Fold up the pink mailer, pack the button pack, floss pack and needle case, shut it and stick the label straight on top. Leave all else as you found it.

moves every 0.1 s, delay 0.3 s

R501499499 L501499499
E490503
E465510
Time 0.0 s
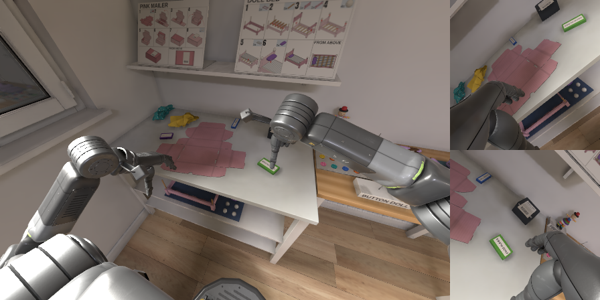C542 R541587341500600500542500591096t515488623i521606624m504606625r487607622l472604602e595559275 L444603328500600500458500409096t515512623i521394624m504394625r487393622l472396602e387602267 E525539

E435519
E415525
E415525
E437518
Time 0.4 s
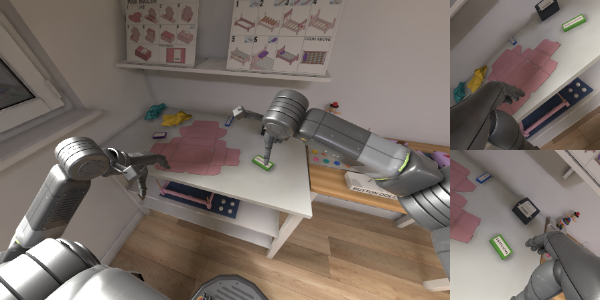C544 R533587344500600500535500594096t515488623i521606624m504606625r487607622l472604602e591558282 L437602324500600500465500406096t515512623i521394624m504394625r487393622l472396602e384601259 E520540

hold
hold
hold
hold
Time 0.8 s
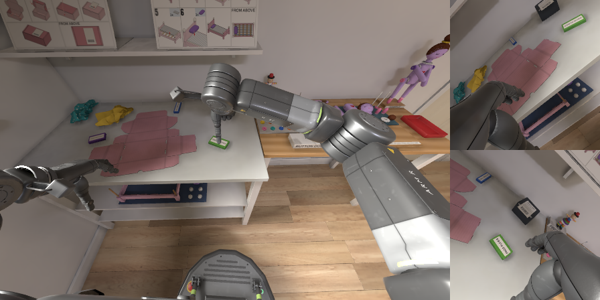C550 R492585349500600500502500600096t515488623i521606624m504606625r487607622l472604602e568556310 L408600299500600500498500400096t515512623i521394624m504394625r487393622l472396602e381599219 E501545

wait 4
Li501500500r500513502l500503502
Li502500500m501500500r501546492l502524507
Li502500500m502500500r502560468l506556494
Lr502547450l507559464
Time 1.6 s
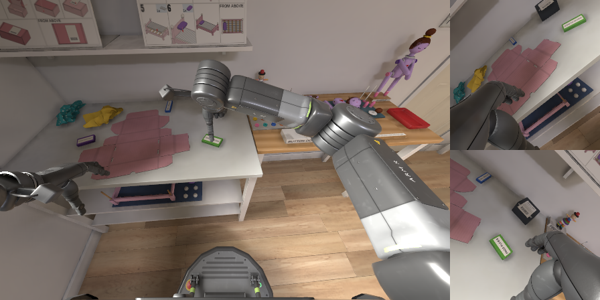C550 R490584349500600500500500600096t515488623i521606624m504606625r487607622l472604602e567556311 L407600297500600500500500400096t515512623i521394624m504394625r487393622l472396602e381599217 E500546

Lr502518457l504535454
Lr501503478l501506469
Ll500499487
Lr500500498
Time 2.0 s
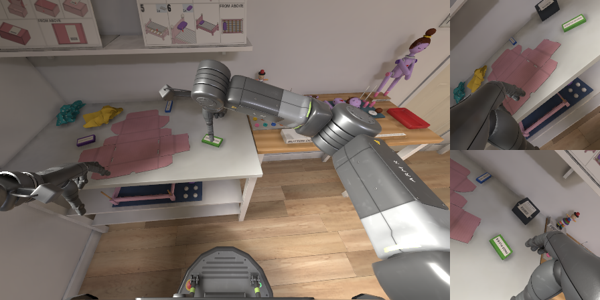C550 R490584349500600500500500600096t515488623i521606624m504606625r487607622l472604602e567556311 L407600297500600500500500400096t515512623i523395624m506394625r489457590l478454594e381599217 E500546

Lr500500498l500500498
Ri501500500r500487501l500497502 Ll500500499
Ri502500500m501500500r500460494l502476507
Ri502500500m502500500r502440468l506444494
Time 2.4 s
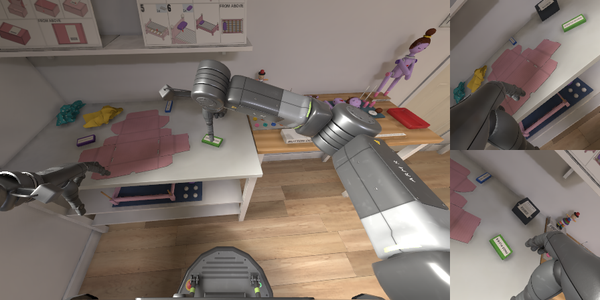C550 R490584349500600500500500600096t515488623i521606624m504606625r487607622l472604602e567556311 L407600297500600500500500400096t515512623i523394624m506394625r490460568l479461561e381599217 E500546

Rm502500500r503452451l507441464
Rr502479456l504465454
Rr501496477l501494469
Rl500501487
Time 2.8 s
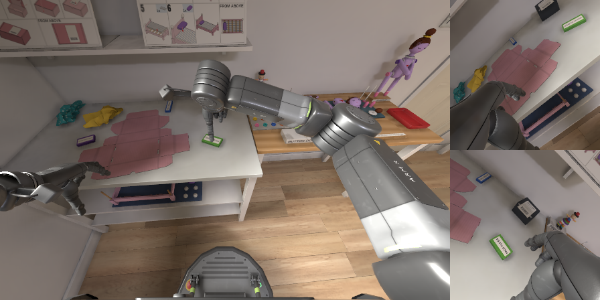C550 R490584349500600500500500600096t515488623i523605624m505606625r488550601l476558604e567556311 L407600297500600500500500400096t515512623i523394624m506394625r490460566l478461560e381599217 E500546

Rl500501496 Lt500499500i500503501m500501500
Rr500500498 L501489500t500494501i500510501m500507500
Rl501500499 L501476500t500488501i500514501m500512500
L501476500t500486501i501512500m500512500
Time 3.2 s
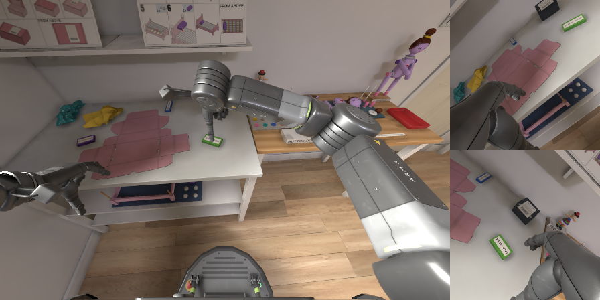C550 R490584349500600500500500600096t515488623i523606624m506606625r490540568l478539562e567556311 L407600297500600500500500400096t515512623i523394624m506394625r490460566l478461560e381599217 E500546

Lt500488500i501511500m500512500
L501497499t500489500i500511500m500512500
Lt500487500i500511500m500512500
Lt500488500i500510500m500512500
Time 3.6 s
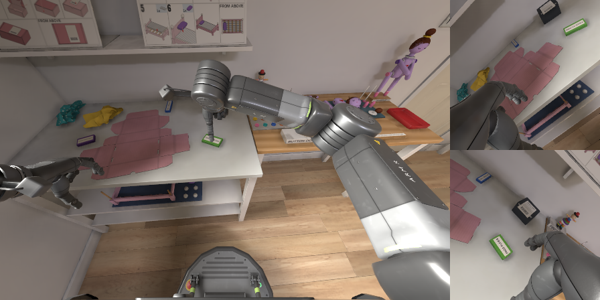C550 R490584349500600500500500600096t515488623i523606624m506606625r490540566l479539560e567556311 L407593297500600500500500400078t515500624i523409626m506405625r490460566l478461560e377595222 E500546

Lt500491500i500505500m500505500
Lt500498500i500503500m500505500
L502498500t500502500m500501500
Lt500495499i500504499m500504499r500500499l501500499
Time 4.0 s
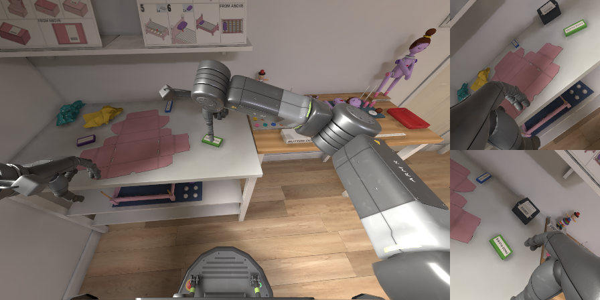C550 R490584349500600500500500600096t515488623i523606624m506606625r490540566l479539560e567556311 L407593297500600500500500400049t515485625i524423626m506421625r490460566l478461560e377595222 E500546

Lt500498500i500501500m501501500r499500500l501500500
Lt500495500i500502500m500503500r500500499l500500499
Lt500501500i500498500m500500501r500500501l500500501
hold
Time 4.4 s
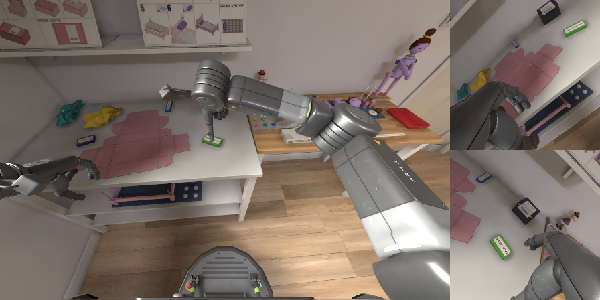C550 R490584349500600500500500600096t515488623i523606624m506606625r490540566l479539560e567556311 L407593297500600500500500400042t515482624i524426625m506425625r490460566l479461560e377595222 E500546

Lm500499500 B500501501
B503508505
Ll500500499 B506519512
B510530520
B513540527
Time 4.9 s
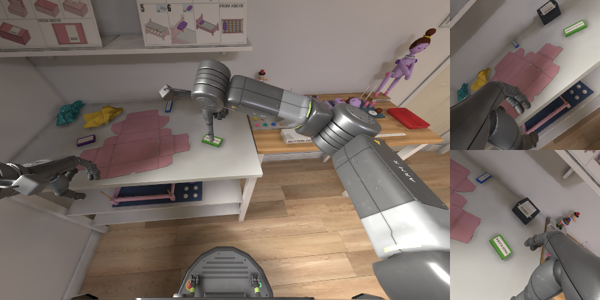C550 R490584349500600500500500600096t515488623i523606624m506606625r490540566l479539560e567556311 L407592297500600500500500400040t515481624i524426625m506426626r490460567l479461560e377594222 E500546

B516549532
B517554535
B517556537
B517555536
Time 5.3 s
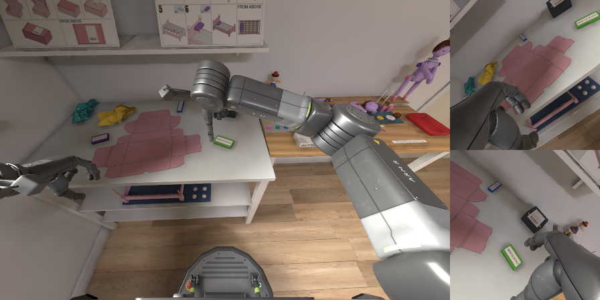C550 R490584349500600500500500600096t515488623i523606624m506606625r490540566l479539560e565556312 L407592297500600500500500400040t515481624i524425625m506426625r490460567l478461559e375595222 E500546

B516552534
B514546531
B512537526
B509528519
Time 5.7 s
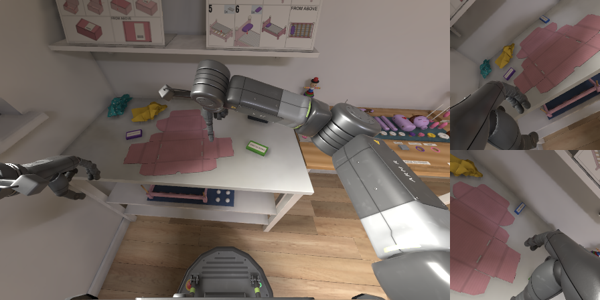C550 R490585349500600500500500600096t515488623i523606624m506606625r490540566l479539560e567556311 L407593297501600500500500400040t515481624i524425625m506426625r490460567l478461559e377595222 E500546

B506517511
hold
hold
hold
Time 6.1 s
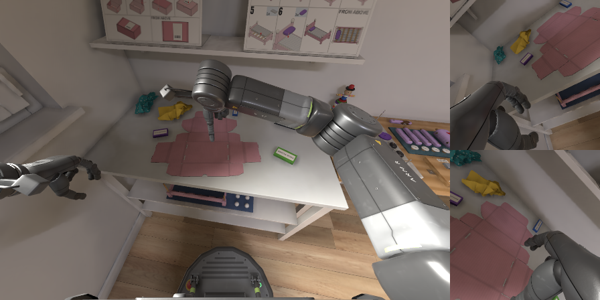C550 R491585349501600500500500600096t515488623i523606624m506606625r490540566l479539560e569556311 L408593297501600500500500400040t515481624i524425625m506426625r490460567l478461559e378594222 E500546

hold
hold
hold
hold
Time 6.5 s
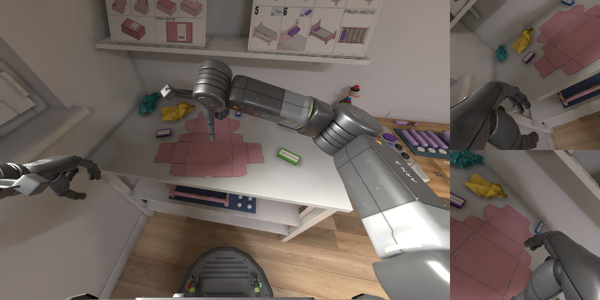C550 R491584349500600500500500600096t515488623i523606624m506606625r490540566l479539560e567556311 L408592297500600500500500400040t515481624i524425625m506426625r490460567l478461559e376594222 E500546

hold
R502499499
R501504500e501493501 L501503500e501505500
R500512500e504488503 L500511500e502515502
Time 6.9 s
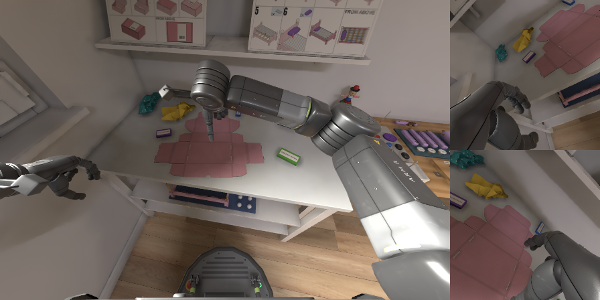C550 R490584349500600500500500600096t515488623i523606624m506606625r490540566l479539560e567556311 L408593297501600500500500400040t515481624i524425625m506426625r490460567l478461559e377594222 E500546

R501520501499500500500e506490505 L500520501499500500500e503525505
R501523500e504496506 L500526503498500500500e503528505
R501520500e503499505 L501527504497500500500e501524504
R501513499e502497504 L501521502e499517503
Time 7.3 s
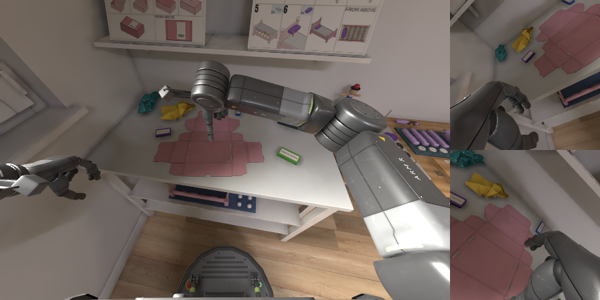C550 R490585348500600500500500600096t515488623i523606624m506606625r490540566l479539560e568552311 L407593296500600500500500400040t515481624i524425625m506426625r490460567l478461559e377595221 E500546

R501502498501500500500e501491501 Le499508501
hold
hold
hold
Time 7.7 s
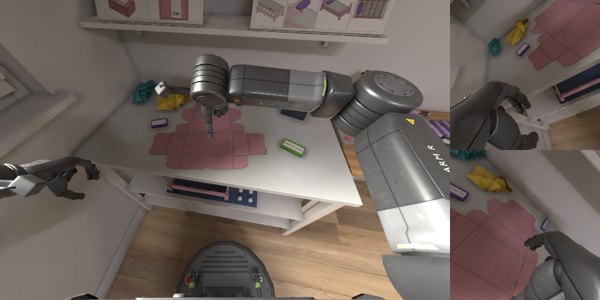C553 R490584343500600499500501600096t515488623i523606624m506606625r490540566l479539560e569540308 L407594293501600496500496400040t515481624i524425625m506426625r490460567l478461559e378595218 E500546

hold
hold
hold
R499501498498500502500
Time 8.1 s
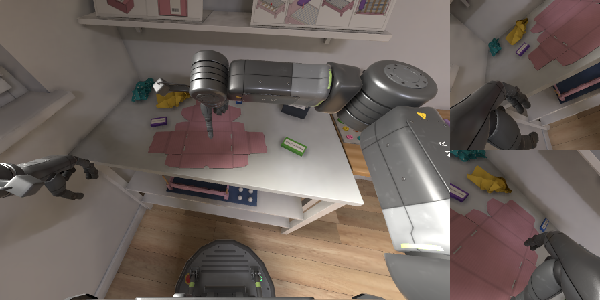C553 R490583343500600500500500600096t515488623i523606624m506606625r490540566l479539560e569538308 L407593292500600497500497400040t515481624i524425625m506426625r490460567l478461559e378594218 E500546

R496503495496501505500e501501500
R492505492494502509500e501503500
R488506489491503512500e503504500
R484507486487505515500e501509501
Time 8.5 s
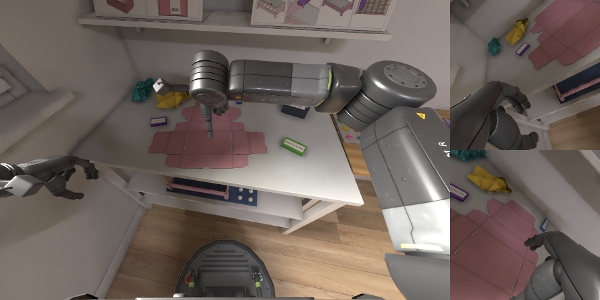C553 R490583342498600498500502600096t515488623i523606624m506606625r490540566l479539560e570539308 L407593292501600496500496400040t515481624i524425625m506426625r490460567l478461559e378595218 E500546

R481506484484506518500e503510501
R477504481481508521500e505510500
R475501478478510524500e505512500
R472495477474513527500e506514500
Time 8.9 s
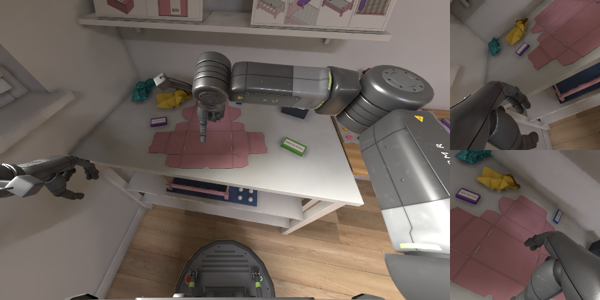C553 R484586338483598486503514599096t515488623i523606624m506606625r490540566l479539560e570540308 L407594292501600496500496400040t515481624i524425625m506426625r490460567l478461559e378595218 E500546

R471490478470515529500e506516500
R471481481467517530500e507516499
R472473485462520531500e508518498
R475466492457523532500e508520498
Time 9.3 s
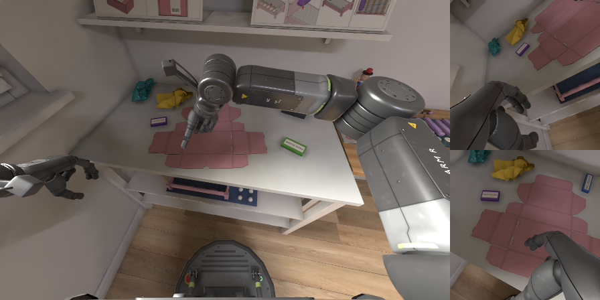C553 R472586329449578463507546588096t515488623i523606624m506606625r490540566l479539560e572545308 L407593292501600496500496400040t515481624i524425625m506426625r490460567l478461559e378594218 E500546

R480460500454524532500e508521497
R486457510450525531500e508521497
R492455520445526531500e508521496
R499459529441525530500e508523495
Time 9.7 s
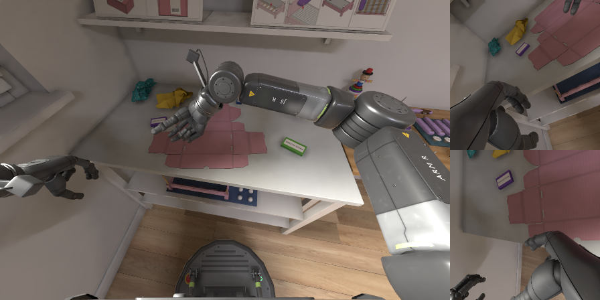C553 R458574322413524456498586551096t515488623i523606624m506606625r490540566l479539560e576552307 L407593292501600497500497400040t515481624i524425625m506426625r490460567l478461559e378595218 E500546

R507464537438524530500e506522495
R514475544435522529500e505523494
R520487550432521529500e505524494
R525499552431520529500e504523493
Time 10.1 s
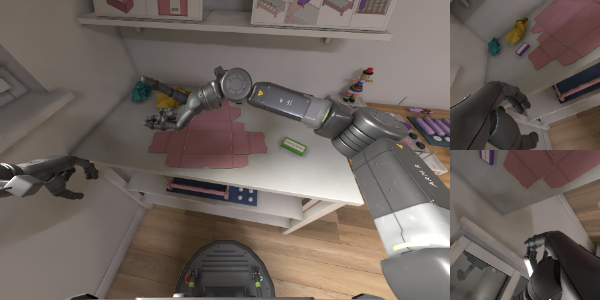C553 R454553331407462498463592485096t515488623i523606624m506606625r490540566l479539560e579561306 L407593292501600497500497400040t515481624i524425625m506426625r490460567l478461559e378594218 E500546

R530512553432519528500
R535519550437518527500
R540526546444517525500
R543525540452517522500e510515492
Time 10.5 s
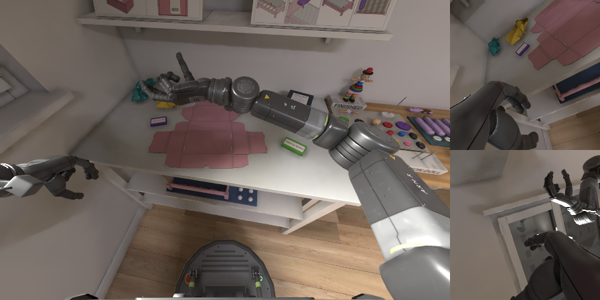C553 R462547354436461566424526441096t515488623i523606624m506606625r490540566l479539560e581569303 L407593292501600496500496400040t515481624i524425625m506426625r490460567l478461559e378595218 E500546

R545523535460516518500e512511492
R546521529466515514500e513507492
R544519523471513511500e513505492
R542519517473511510500e513504492
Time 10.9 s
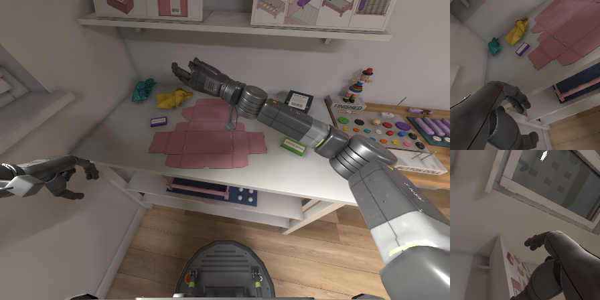C553 R478559375462511592415456470096t515488623i523606624m506606625r490540566l479539560e584576300 L407594292501600496500496400040t515481624i524425625m506426625r490460567l478461559e378595218 E500546

R538519511474509509500e513503493
R535517506475507508500e512503493
R531517502477505508500e511503493
R527515499479503508500e511502493
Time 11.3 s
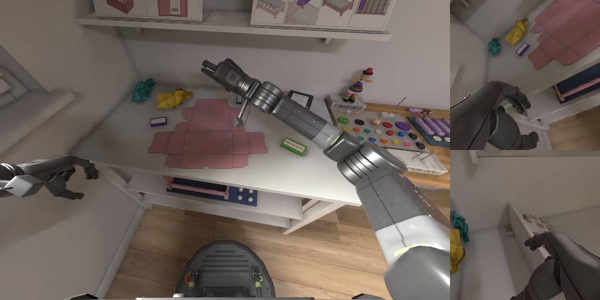C553 R497569385474546585423437511096t515488623i523606624m506606625r490540566l479539560e590578297 L407593292501600496500496400040t515481624i524425625m506426625r490460567l478461559e377595218 E500546

R523513496481502507500e510501494
R519511493482501506500e509501495
R516508492484501506500e508501495
R514506492486500505500e507501495
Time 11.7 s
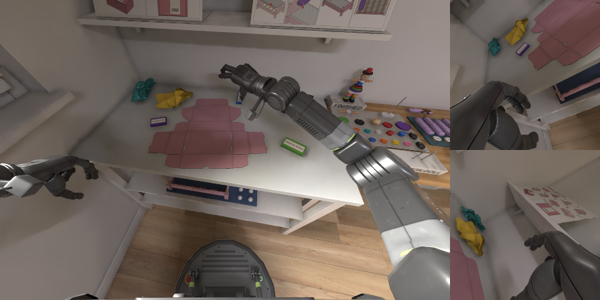C553 R510578386473569567433437538096t515488623i523606624m506606625r490540566l479539560e595579294 L407593292501600497500497400040t515481624i524425625m506426625r490460567l478461559e377595218 E500546

R511504492489499505500
R509503493491499504500
R507502494492500503500
R505500495494500502500
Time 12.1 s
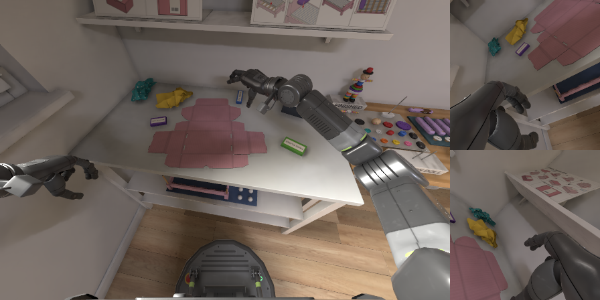C553 R516582382467580550438442553096t515488623i523606624m506606625r490540566l479539560e598579292 L407593292501600496500496400040t515481624i524425625m506426625r490460567l478461559e377595218 E500546

R503499496497499502500
R502499498
hold
hold
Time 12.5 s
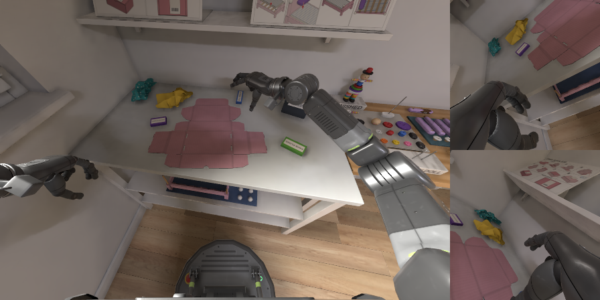C553 R519584380463584540441446559096t515488623i523606624m506606625r490540566l479539560e600579291 L407593292501600496500496400040t515481624i524425625m506426625r490460567l478461559e377595218 E500546

hold
hold
R501499499
R502498498
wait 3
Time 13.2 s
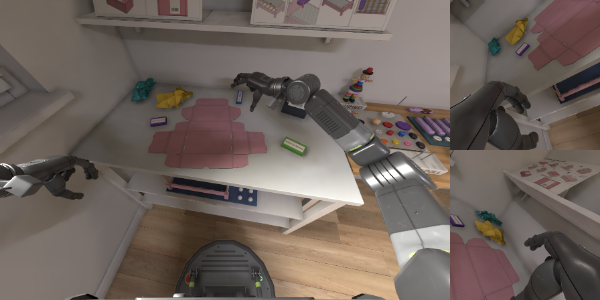C553 R519584379462584539441445559096t515488623i523606624m506606625r490540566l479539560e600579290 L407593292501600496500496400040t515481624i524425625m506426625r490460567l478461559e377595218 E500546

R500503500t500503501i500494501m500497500 L510500520504506498500
R500506500t500508501i500489501m500492500 L520501542508511497500
R501508500t500512501i500486501m500488500 L524501553510513496500
R501508500t500512500i501488500m500488500 L524501553511513496500
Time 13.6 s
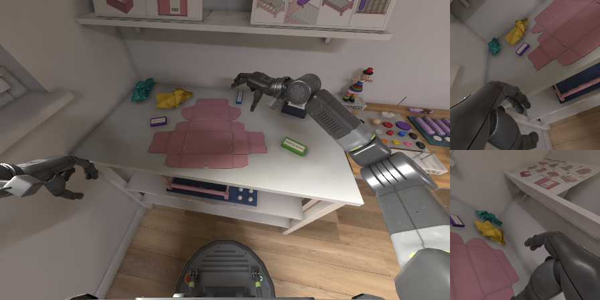C553 R519583379462584539441445559096t515488623i523605624m506606625r490540566l479539560e601579290 L407593293501600497499497400040t515481624i524426625m506426625r490460567l478461559e377594219 E500546

R501507499t500511500i501489500m500488500 L524501552511514495500e498496529
R501507499t500512500i500489500m500488500 L524501552512514495500e503502532
R501507499t500514500i500489500m500488500 L524500552512513495500e509508535
R501508499t500512500i500495500m500488500 L524501552512513495500e515514538
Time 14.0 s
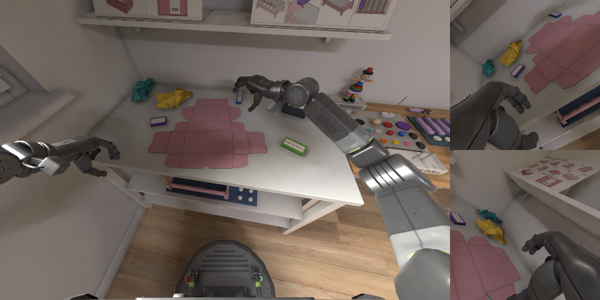C553 R519587379462584539441445559077t515500624i523590626m506594625r490540566l479539560e601580289 L416594312506600508483508402040t515481624i524425625m506426625r490460567l478461559e373589228 E500546

R501506499t500503500i500495500m500495500 L524501552512513495500e520517539
R501507499t500502500m500496500 L525501553512514495500e524518541
R501506499 L525500553512514496500e527515541
R501507499499500500500t500510499i499495499m500494499r500501498l500500498 L524501552511513496500e529513541
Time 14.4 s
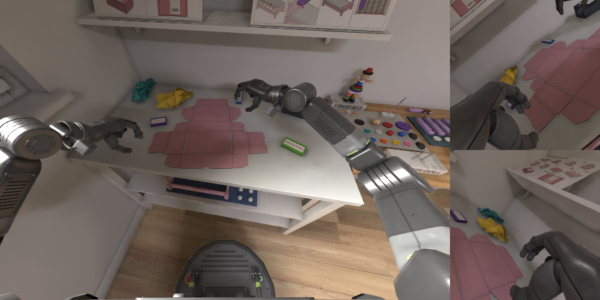C553 R519590379462584539441445559047t515516624i524577626m506578625r490540566l479539560e601582289 L425595334515597520466524409040t515481624i524425625m506426625r490460567l478461559e376591242 E500546

R500507498t500501500i500499500m500499500r500501500l500500499 L524501553511513496500
R500508499t500499500i500501500r500500501 L524502552511513495500
R502510500t500497500l500500501 L521505550511513496500
R506515502 L514511545510511496500
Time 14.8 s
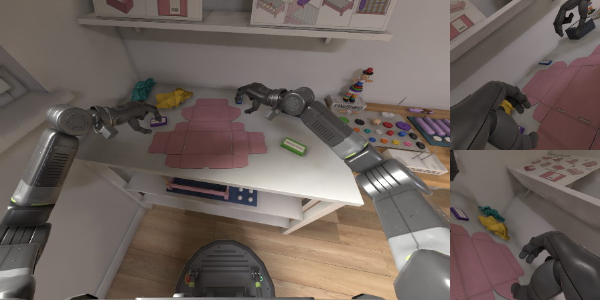C553 R519594379462584538441446560036t515522624i523572625m506572625r490540565l479539559e600584288 L437596359527591531449541424040t515481624i524425625m506426625r490460567l478461559e390598264 E500546

R514528506 L500526534506507498500
R520538510 L486537521503502499500
R515529507 L486528509
R505509502 L494510502
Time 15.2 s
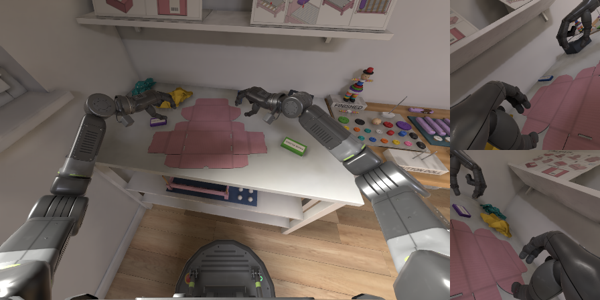C553 R520598379462584538441446560040t515519624i524574625m506574625r490540566l479539560e600585287 L444599377537585537441552438040t515481624i524425625m506426625r490460567l478461559e400598275 E500546

hold
hold
R500499499500501500500
hold
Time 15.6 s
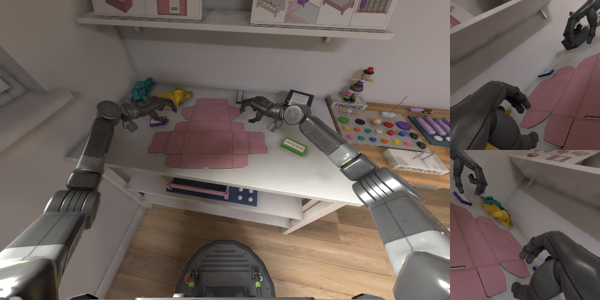C553 R525609382462584538441446560040t515519624i524574625m506574625r490540566l479539560e600589284 L439609383539584538440554441040t515481624i524425625m506426625r490460567l478461559e404599277 E500546

hold
hold
hold
hold
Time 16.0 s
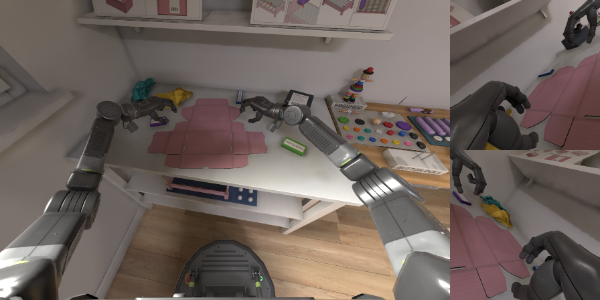C553 R525609382462584538441446560040t515519624i524574625m506574625r490540566l479539560e600589285 L439609383539584538440554441040t515481624i524425625m506426625r490460567l478461559e404600277 E500546

R500498499 L500498498
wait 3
R501512500 L503512501
R501525501 L505524502
R500527501 L506526502500501500500
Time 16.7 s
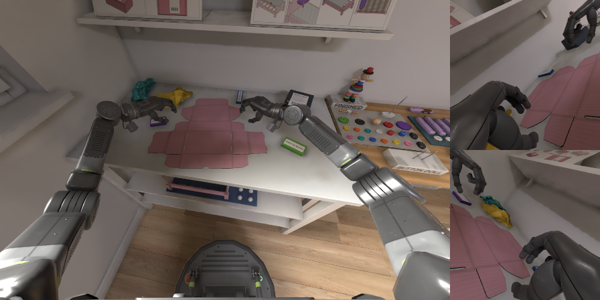C553 R525609382462584538441446560040t515519624i524574625m506574625r490540566l479539560e600589285 L439609383539584538440554441040t515481624i524425625m506426625r490460567l478461559e404600277 E500546

R498517501 L504517501
R499507499 L503507499
R499501498
hold
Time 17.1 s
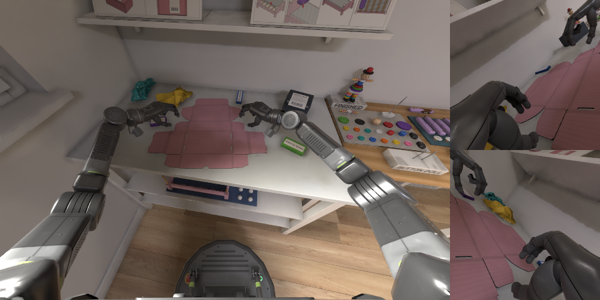C553 R525617383462584538441446560040t515519624i524574625m506574625r490540566l479539560e598592284 L441617383539584538440554441040t515481624i524425625m506426625r490460567l478461559e406602277 E500546

R500499499
hold
R500500499 L500500499
R500501499 L500501499
